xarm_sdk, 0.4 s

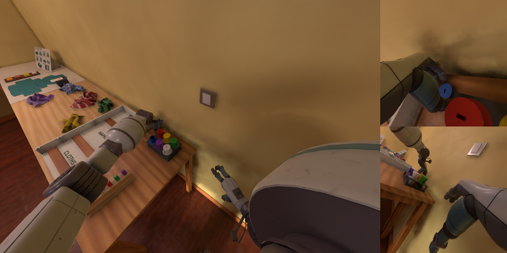R 279 -308 73, 57 -10 -82, 80 -14 58, 119, tips 21 -14 152, 30 130 154, 6 130 154. L 863 -186 29, 0 0 -100, -87 49 0, 53, tips 21 -22 153, 34 -94 155, 9 -95 155. Camera 135 -43 742, 61 -37 -70, -52 -85 0
right.set_servo_cartesian([279.0, -307.8, 73.3, 144.7, -0.2, 80.0])
right.set_gripper_position(850)
right.move_thumb(21.3, -13.6, 151.9)
right.move_index(29.9, 129.7, 153.6)
right.move_middle(5.8, 130.3, 154.5)
left.set_servo_cartesian([863.4, -185.8, 29.0, 179.8, 0.2, -119.6])
left.set_gripper_position(376)
left.move_thumb(21.1, -21.8, 153.4)
left.move_index(33.8, -94.5, 154.9)
left.move_middle(8.8, -95.0, 154.5)

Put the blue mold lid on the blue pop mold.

right.set_servo_cartesian([278.3, -307.7, 72.9, 144.7, -0.2, 80.1])
right.move_thumb(21.2, -13.5, 151.9)
right.move_index(30.0, 129.5, 153.6)
right.move_middle(5.7, 130.2, 154.5)
left.set_servo_cartesian([862.3, -185.3, 16.5, 179.9, 0.3, -119.6])
left.set_gripper_position(196)
left.move_thumb(21.2, -28.9, 153.4)
left.move_index(33.8, -85.2, 154.9)
left.move_middle(8.8, -87.0, 154.5)
